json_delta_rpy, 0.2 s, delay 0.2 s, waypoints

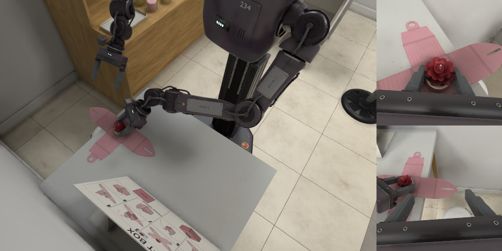R 467 -333 138, 72 18 -67, 24 -97 0, 96. L 542 -188 22, 69 -33 -64, -43 -90 0, 50. Base. Camera 801 341 938, -43 -31 -85, -65 76 6

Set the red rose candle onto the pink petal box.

{"right": {"position": {"x": -0.1, "y": 0.6, "z": 0.2}, "rotation": {"roll": -0.1, "pitch": -0.3, "yaw": 0.7}}, "left": {"rotation": {"roll": 0.0, "pitch": -0.1, "yaw": -0.5}, "grip": 0.88}, "base": {"forward": -0.1, "left": 0.7, "turn_left": 0.0}}
